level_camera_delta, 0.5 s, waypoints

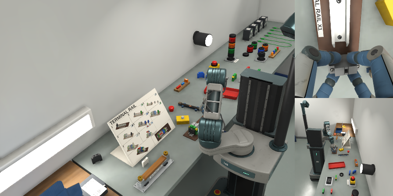R 298 1162 1477, -15 98 13, -7 -15 99, 21, tips 0 -20 155, 20 0 155, 0 20 156, -20 0 155. Base. Camera 2015, -5 56 83, 100 9 0

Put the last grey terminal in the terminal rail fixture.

R484501479500500500485t500518491i472500484m501471482r526500485 B500500500
